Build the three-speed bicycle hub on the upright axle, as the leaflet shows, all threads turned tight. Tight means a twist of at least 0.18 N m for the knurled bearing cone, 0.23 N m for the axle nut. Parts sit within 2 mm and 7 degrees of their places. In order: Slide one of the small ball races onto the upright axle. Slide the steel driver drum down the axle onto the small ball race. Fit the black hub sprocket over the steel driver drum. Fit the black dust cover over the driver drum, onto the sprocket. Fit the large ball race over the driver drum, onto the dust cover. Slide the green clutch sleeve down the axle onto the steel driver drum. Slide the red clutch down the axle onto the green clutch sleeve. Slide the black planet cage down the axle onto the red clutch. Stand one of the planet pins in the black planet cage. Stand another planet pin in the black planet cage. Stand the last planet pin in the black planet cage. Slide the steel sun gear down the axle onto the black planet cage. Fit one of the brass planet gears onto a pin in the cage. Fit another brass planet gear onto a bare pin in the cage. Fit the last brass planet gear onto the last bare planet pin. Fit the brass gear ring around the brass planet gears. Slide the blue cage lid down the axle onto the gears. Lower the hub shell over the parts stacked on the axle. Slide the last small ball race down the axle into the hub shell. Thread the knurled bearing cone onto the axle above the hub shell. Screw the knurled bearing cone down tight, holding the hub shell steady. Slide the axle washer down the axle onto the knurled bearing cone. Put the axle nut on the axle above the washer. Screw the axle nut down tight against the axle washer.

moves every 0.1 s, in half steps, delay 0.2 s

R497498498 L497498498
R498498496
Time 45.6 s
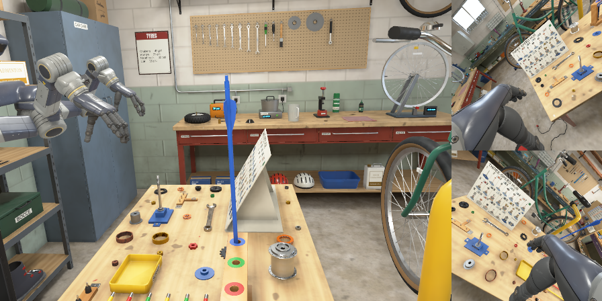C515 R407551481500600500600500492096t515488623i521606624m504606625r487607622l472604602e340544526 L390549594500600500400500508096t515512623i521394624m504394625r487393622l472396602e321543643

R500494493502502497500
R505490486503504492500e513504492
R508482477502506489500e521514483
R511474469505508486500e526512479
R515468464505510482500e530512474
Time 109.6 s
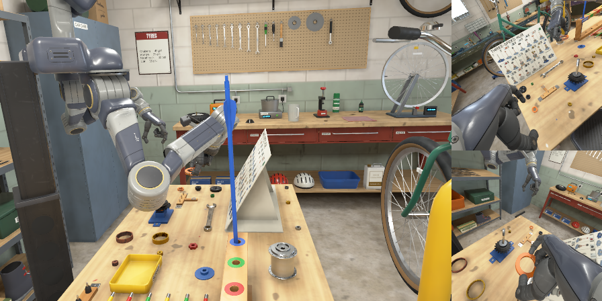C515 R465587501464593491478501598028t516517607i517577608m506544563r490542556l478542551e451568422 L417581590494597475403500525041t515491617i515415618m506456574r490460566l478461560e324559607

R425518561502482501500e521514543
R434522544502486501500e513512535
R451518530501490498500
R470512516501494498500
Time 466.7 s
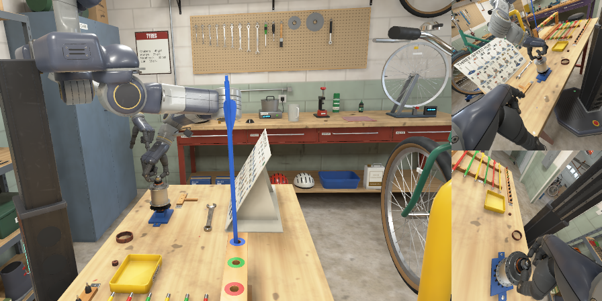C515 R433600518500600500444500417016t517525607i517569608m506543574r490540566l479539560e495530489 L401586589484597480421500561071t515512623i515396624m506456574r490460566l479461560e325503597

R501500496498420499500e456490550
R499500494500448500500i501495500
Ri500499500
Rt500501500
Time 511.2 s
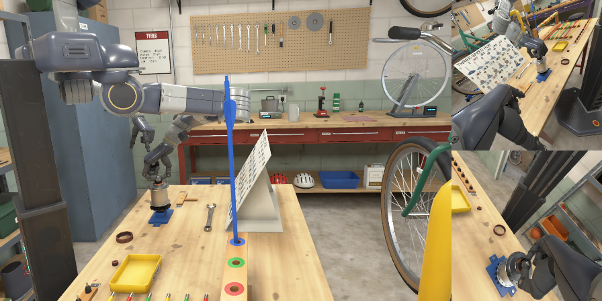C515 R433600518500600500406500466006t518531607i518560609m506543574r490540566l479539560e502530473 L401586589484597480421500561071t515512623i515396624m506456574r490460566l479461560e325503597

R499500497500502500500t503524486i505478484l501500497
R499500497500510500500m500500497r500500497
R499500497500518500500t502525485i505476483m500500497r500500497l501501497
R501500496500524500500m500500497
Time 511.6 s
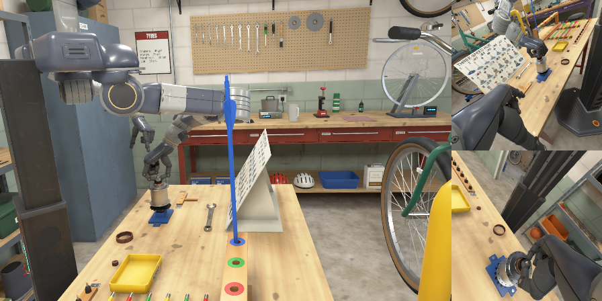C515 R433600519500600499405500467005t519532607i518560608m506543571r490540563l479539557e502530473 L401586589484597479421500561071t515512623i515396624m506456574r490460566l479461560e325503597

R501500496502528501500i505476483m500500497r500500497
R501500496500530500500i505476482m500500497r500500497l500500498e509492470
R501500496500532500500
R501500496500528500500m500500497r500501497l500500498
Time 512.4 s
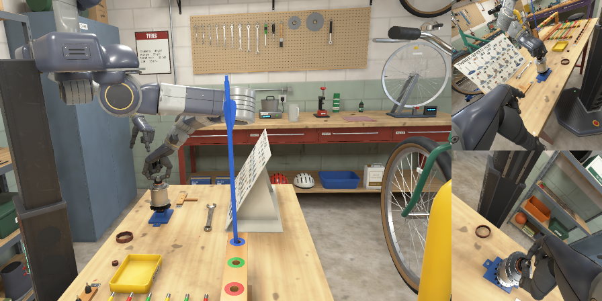C515 R433600519500600499400500505005t516532607i518560609m507544564r491541557l479540552e504529462 L401586589485597479421500561071t515512623i515396624m506456574r490460566l479461560e325504597

hold
Rr500502499l500501499
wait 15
Rt505524484
hold
hold
hold
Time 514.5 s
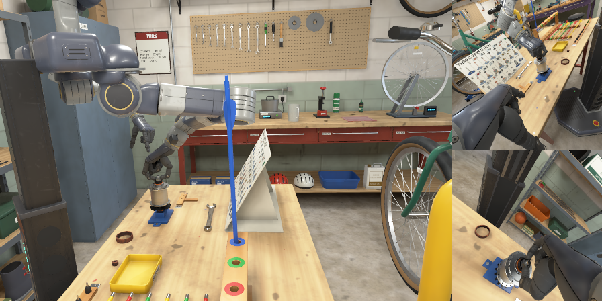C515 R433600519500600499400500505005t516532607i518560609m507545563r490543556l478542551e504529462 L401586589484597480421500561071t515512623i515396624m506456574r490460566l479461560e325504597

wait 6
Rt505524486i505477484
Rt503512494i502488493
Rt500499500i500499500
Rt500498500i500501500
Rt500497501i500503500
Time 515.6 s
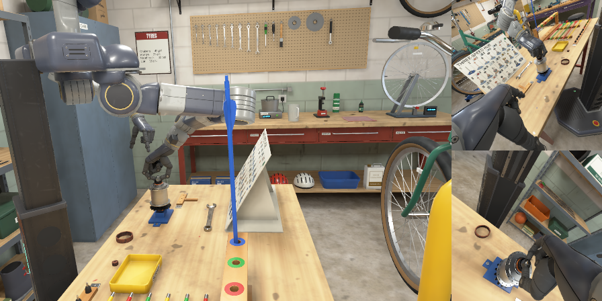C515 R433600519500600499400500505005t516532607i518560609m507545563r490543556l478542551e504529462 L401586589484597480421500561071t515512623i515396624m506456574r490460566l479461560e325504597

Rt501496501i500504500
Rt500493499i499508499m500499503r500498502l500499502
Rt501493499i499508499m500499507r500499504l500499503
Ri499504499m500498507r500498507l501498506
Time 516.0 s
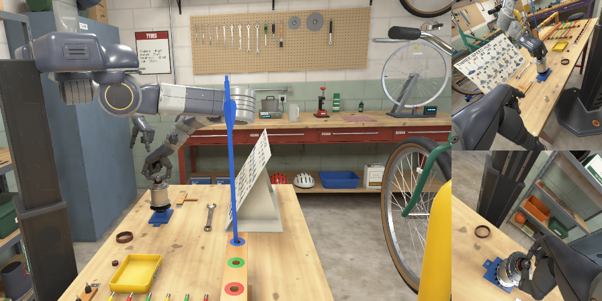C515 R433600519500600499400500505011t516528608i518564609m507545563r490543556l478542551e504529462 L401586589484597480421500561071t515512623i515396624m506456574r490460566l479461560e325504597

R499500497t501501500m500500506r500499506l500499504
Ri500499500m500500505r500500504
Rr500500502l500500502
Rr500500502
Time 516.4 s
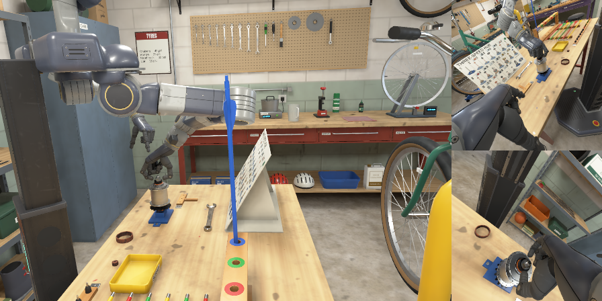C515 R433600519500600499400500505018t517523607i517569608m507543571r490541563l478540556e504529462 L401586589484597480421500561071t515512623i515396624m506456574r490460566l479461560e325504597

Rm500501501
Rr500500502l501500502
Rr500499501
hold
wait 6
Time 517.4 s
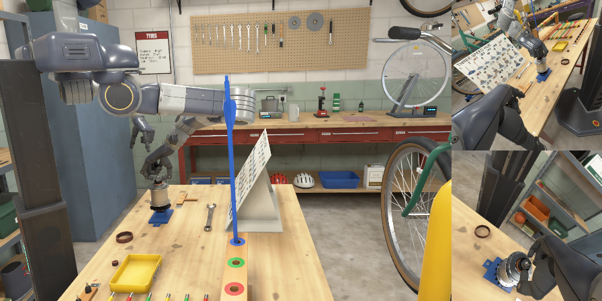C515 R433600519500600499400500505016t517525607i517569608m506544574r490540566l479540559e504529462 L401586589484597480421500561071t515512623i515396624m506456574r490460566l479461560e325504597

R499500497501474503500
R498500496501444506500e491512545
R497500498499434504500
R498500499500440500500t500504499i500496500
R497498498500462500500t500505499i500495500
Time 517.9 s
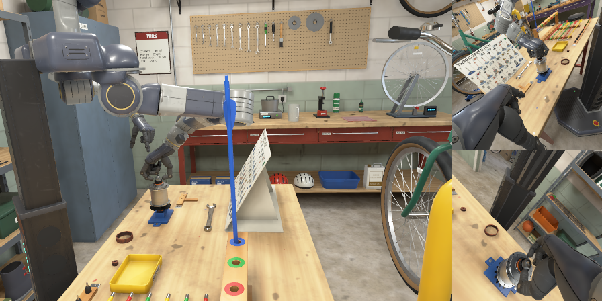C515 R433600518497600499402497478016t517525607i517569608m506544574r490540566l479540559e503531466 L401586589484597480421500561071t515512623i515396624m506456574r490460566l479461560e325503597

hold
Ri500495500
Ri500495500
Rt500501500i500495500
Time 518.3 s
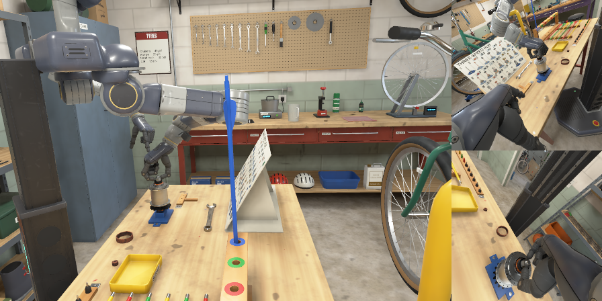C515 R433600519497600499410497456010t517530606i518564608m507544574r490540566l479540559e501531475 L401586589485597479421500561071t515512623i515396624m506456574r490460566l479461560e325503597

Rt501503500i501495500
Rt500504501i500499500
Rt501508497i502492495m500500499r500501499l500500499
Rt502516491i504484489m500500497r500500497l500500497
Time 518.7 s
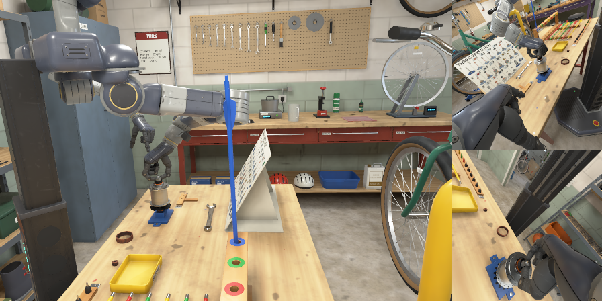C515 R433600518498600499410497457006t517531606i518560609m507544574r490540566l479540559e501531475 L401586589484597480421500561071t515512623i515396624m506456574r490460566l479461560e325503597

Rt503523485i505477483
Rt503523486m500500497r500500497
R499500497500502500500t503524485i505476483m500500497r500500497l501501498
R499500497500518500500m500500497l501501498e507494483
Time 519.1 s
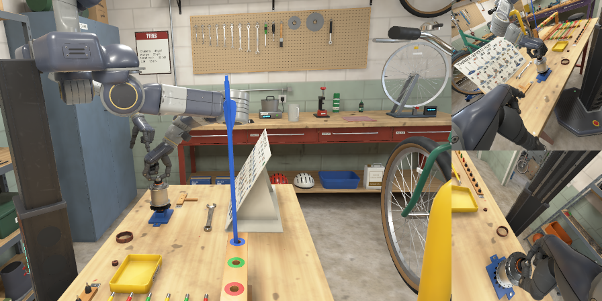C515 R433600518498600499410497457005t517532606i518560608m507544571r490540563l479540557e501531475 L401586589484597480421500561071t515512623i515396624m506456574r490460566l479461560e325503597

R499500497500536500500i505476483m500500497r500500497l500501498
R502502497500546500500
R501502498501544498500m500500497r500501497l500500498
R501502498501526498500e505498475
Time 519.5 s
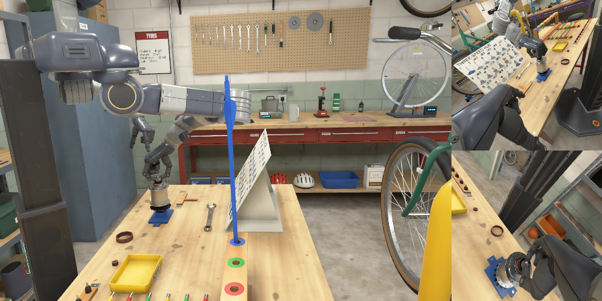C515 R433600518497600499404497474004t516533607i519560608m507544568r490540560l479541554e502531471 L401586589485597479421500561071t515512623i515396624m506456574r490460566l479461560e325503597

R500502500t508524484m500500497r500501498l500501498
hold
R500502500500502500500m500501498r499501499l500501498
hold
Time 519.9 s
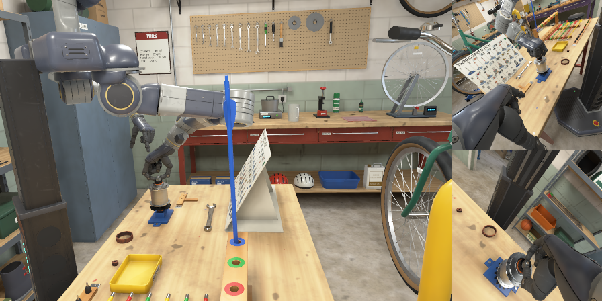C515 R433600518498600499401498489004t513533607i519560609m507544564r491541557l478542552e503531465 L401586589484597480421500561071t515512623i515396624m506456574r490460566l479461560e325503597

hold
Rr500501499
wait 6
Rt510524483r500501500
hold
hold
hold
hold
hold
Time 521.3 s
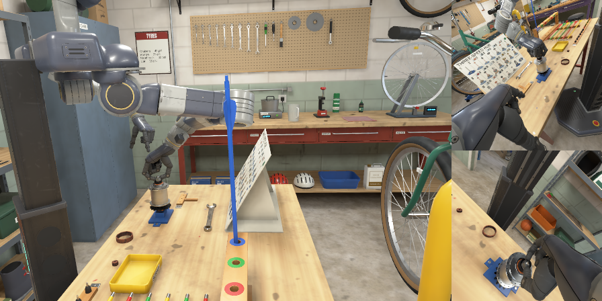C515 R433600518497600499401497489005t514533607i519560609m507545563r490543556l478542551e503531465 L401586589484597480421500561071t515512623i515396624m506456574r490460566l479461560e325503597

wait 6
Rt511525483
hold
hold
hold
R500502500
hold
R500502500501508498500
R500502500501516498500
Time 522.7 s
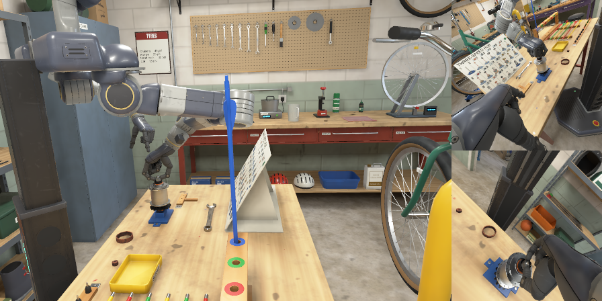C515 R433600518497600499401497489004t515533607i519560609m507545563r490543556l478542551e503531465 L401586589484597480421500561071t515512623i515396624m506456574r490460566l479461560e325503597

R500502500501522498500
R500502500501524498500e505492479
R500502500501518498500
hold
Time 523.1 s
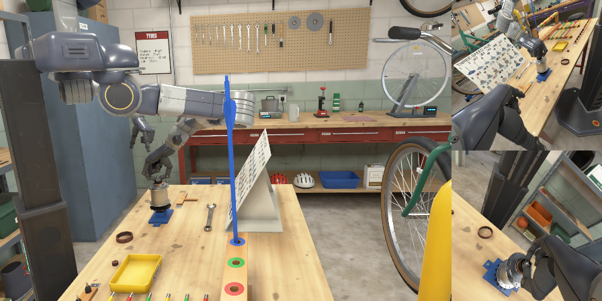C515 R433600518497600499400497501004t513533607i519560609m507545563r490543556l478542551e504531461 L401586589484597480421500561071t515512623i515396624m506456574r490460566l479461560e325503597

Rt512525483i504477484
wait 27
Rt510522486i503479486
Rt506510495i501490495
Rt500499500i500500501
Rt500498500i500502500
Rt499496500i499504500
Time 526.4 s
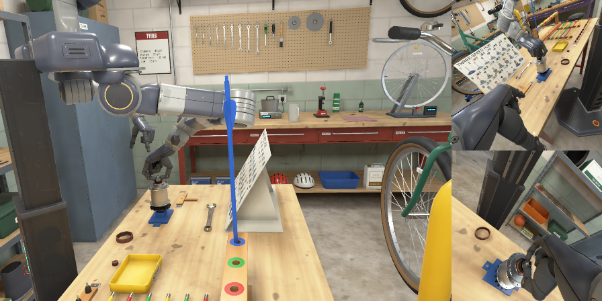C515 R433600518496600499400496504004t513533607i520560609m507545563r490543556l478542551e504530461 L401586589484597480421500561071t515512623i515396624m506456574r490460566l479461560e325503597

Rt499495501i499505500
Rt500490500i498510499m500499504r500498503l500499503
Rt502489501i498510499m500500506r500497504
Rt504489501i499505499m500500506r500498507l501498506
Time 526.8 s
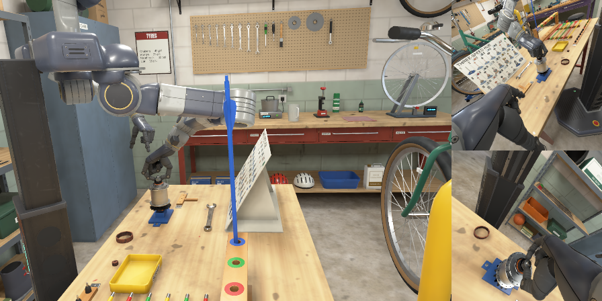C515 R433600519497600500400497505008t513531606i519563608m507545563r490543556l478542551e504530461 L401586589485597480421500561071t515512623i515396624m506456574r490460566l479461560e325503597

Rt503499500i499500500m500500506l500499504
Rt502503500m500499505r500500504l500500503
R499498497m500499504r500500502l500500502
Rr500500502
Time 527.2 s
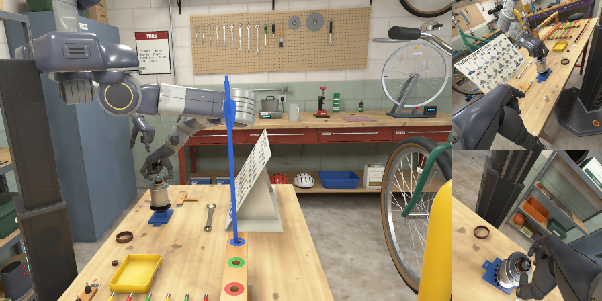C515 R433600519497600500400497505023t516520607i517571608m507545570r490540563l479540556e504530460 L401586589484597480421500561071t515512623i515396624m506456574r490460566l479461560e325503597

Rt500501500r500500502
Rl500500501
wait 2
Rl501499501
hold
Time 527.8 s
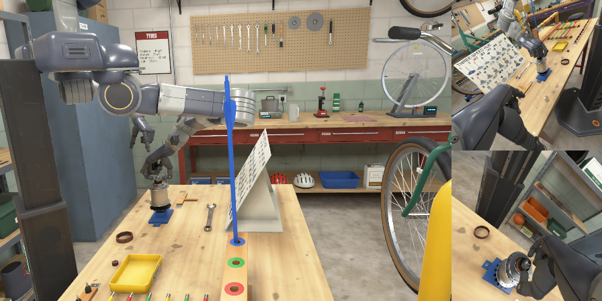C515 R433600519497600500400497505017t517524607i517570608m507544574r490540566l479539559e504530460 L401586589484597480421500561071t515512623i515396624m506456574r490460566l479461560e325503597

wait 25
R499490497
R500478500
R500466510
R503460521
R507464522500502500500e500476517
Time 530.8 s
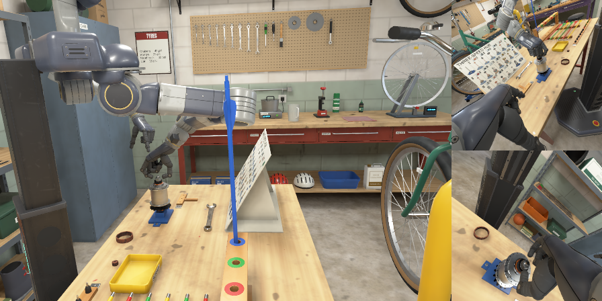C515 R433598519497600500400497505017t517524607i517570608m507544574r490540566l479539559e504529460 L401586589484597480421500561071t515512623i515396624m506456574r490460566l479461560e325503597

R514468519498506499500t500496500i500504500e502478508
R530472506497510501500t498488504i498512505e503484485
R546474493494514501500t498485512i498519516
R564474483493518500500t499479516i499524516
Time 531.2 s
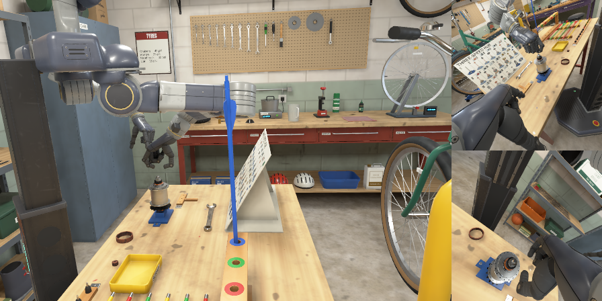C515 R436589524498600499400498508020t517522607i517572608m507544574r490540566l479539559e505524461 L401586589484597479421500561071t515512623i515396624m506456574r490460566l479461560e325503597

R579472479490524500500t499474512i500523509
R589472478487526501500t502480505e502476441
R593472481487528501500t500489500i500507499e498478450
R595474485489528502500t500496499e497482454
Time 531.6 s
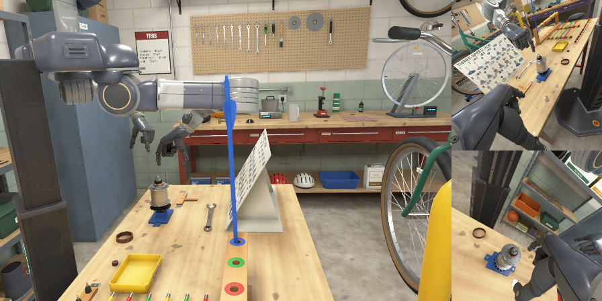C515 R449584521497600494402498521056t515500623i515599625m507544574r490540566l479539559e505521452 L401586589484597480421500561071t515512623i515396624m506456574r490460566l479461560e325503597

R595480485488530504500e494484462
R597484486488530504500e496488471
R594486486488528504500e497490483
R583490488489524505500e498494492
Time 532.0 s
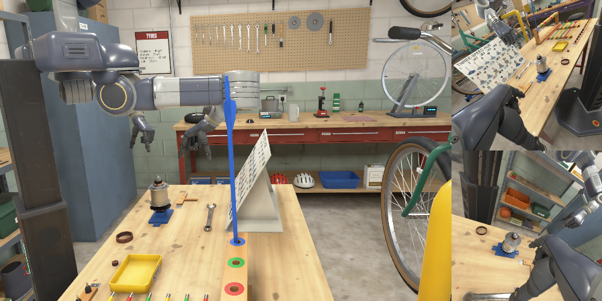C515 R470578517492599486410499543071t515488623i515605624m507544574r490540566l479539559e505517441 L401586589484597480421500561071t515512623i515396624m506456574r490460566l479461560e325504597

R569492491492520504500
R548494494494516501500
R528498495496510499500
R512500496
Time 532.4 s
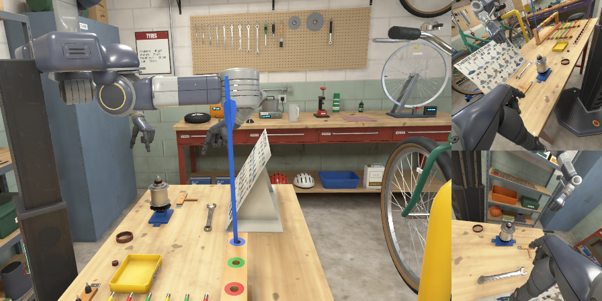C515 R488576515485597481419499559072t515488623i515605624m507544574r490540566l479539559e504516438 L401586589484597480421500561071t515512623i515396624m506456574r490460566l479461560e325503597

hold
hold
R498498499
hold
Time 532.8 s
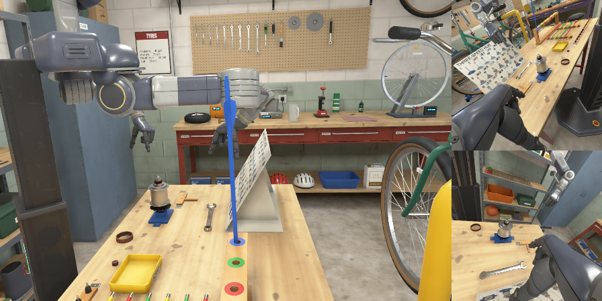C515 R492576515484597480422500563072t515488623i515605624m507544574r490540566l479539559e504516438 L401586589484597480421500561071t515512623i515396624m506456574r490460566l479461560e325503597

hold
hold
hold
hold
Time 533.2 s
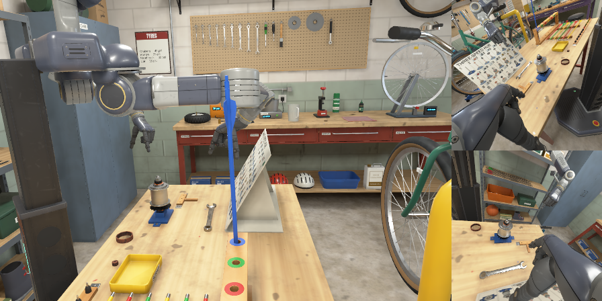C515 R493576515484597480422500563072t515488623i515605624m507544574r490540566l479539559e504516438 L401586589484597480421500561071t515512623i515396624m506456574r490460566l479461560e325503597

hold
hold
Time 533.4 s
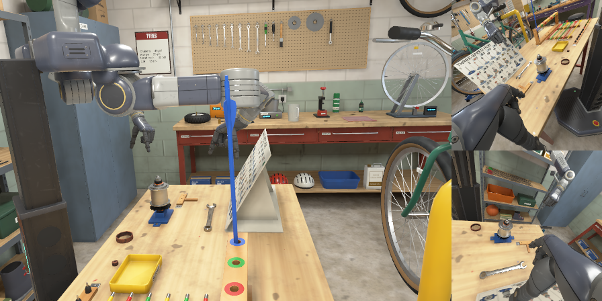C515 R492576515484597480422500563072t515488623i515605624m507544574r490540566l479539559e504516438 L401586589484597480421500561071t515512623i515396624m506456574r490460566l479461560e325503597

hold
hold
hold
hold
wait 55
done
